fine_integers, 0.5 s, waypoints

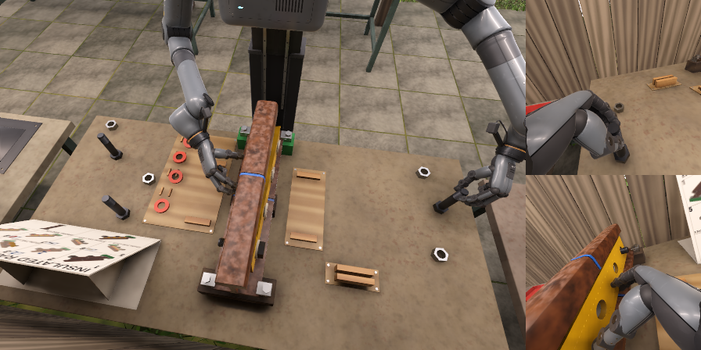R 441 -48 112, -2 87 -50, 99 -3 -10, 94, tips 17 -10 123, 28 97 126, 6 104 125, -13 40 66. L 414 599 113, 8 -46 -89, -99 -15 -1, 15, tips 17 -29 124, 25 -60 124, 6 -61 125, -13 -40 63. Base. Camera 840 88 795, -51 -8 -86, -15 99 0
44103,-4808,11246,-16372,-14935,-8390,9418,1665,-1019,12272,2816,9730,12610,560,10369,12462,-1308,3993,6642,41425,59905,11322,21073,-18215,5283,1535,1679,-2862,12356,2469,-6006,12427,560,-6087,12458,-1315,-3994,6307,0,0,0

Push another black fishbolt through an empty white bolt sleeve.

43780,-3918,11218,-16090,-15116,-8157,9083,1637,-1009,12304,2717,9088,12707,560,10387,12460,-1312,3992,6652,41481,60031,13996,21055,-18209,5315,26,1888,-4872,11749,2377,-5044,12085,560,-4965,11963,-1320,-4047,5878,3,1,-2
